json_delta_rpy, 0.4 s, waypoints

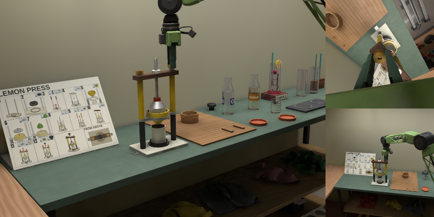R 910 100 303, 0 0 -100, -41 91 0, 26. Base. Camera 626 1560 536, 21 -94 -25, -98 -21 -3

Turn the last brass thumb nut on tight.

{"arm": {"position": {"x": 0.1, "y": 0.0, "z": -1.8}, "rotation": {"roll": 0.0, "pitch": 0.0, "yaw": -2.4}, "grip": 0.35}, "base": {"forward": -0.3, "left": -0.3, "turn_left": 0.0}}
